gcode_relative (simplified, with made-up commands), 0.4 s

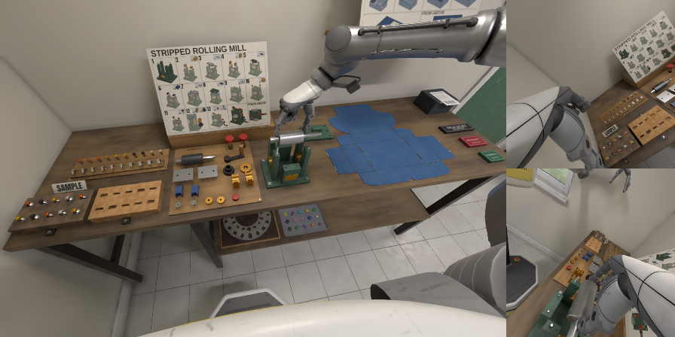R 573 -203 199, -10 2 -100, -1 100 2, 48, tips 12 8 134, 18 96 136, 7 48 68, -11 46 60. L 435 516 445, 0 0 -100, -100 0 0, 104, tips 9 10 133, 25 -112 135, 6 -113 135, -11 -113 131. Base. Head -9 51. Camera 130 -11 603, 61 -10 -78, -16 -99 0

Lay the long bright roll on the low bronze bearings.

T1 G91 G1 X0.4 Y-1.2 Z-17.8 A-0.5 B0.2 C0.0 S32.9
T1 M100 (thumb) 0.0 -0.1 -0.9
T2 G91 G1 X-0.1 Y-0.3 Z0.1
